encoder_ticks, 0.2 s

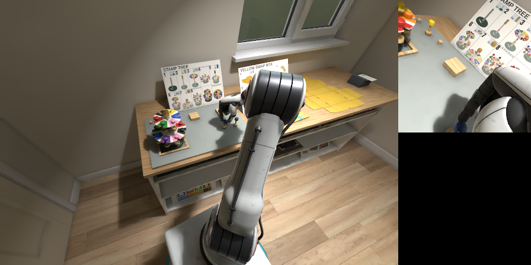R joints 46 25 95 27 64 -103, 564 -323 81, -3 10 -99, 96 27 0, 7, tips 22 45 177, 22 85 179, 9 61 105, -14 57 94, -30 56 84. Torso joints 401. Camera 13 119 688, 62 -31 -72, -44 -90 0
2574,2338,3129,2359,2773,880,7,22,45,177,22,85,179,9,61,105,-14,57,94,-30,56,84,401

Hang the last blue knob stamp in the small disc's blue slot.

2573,2334,3129,2356,2775,884,0,23,60,172,25,70,173,9,61,100,-14,57,90,-29,56,81,400
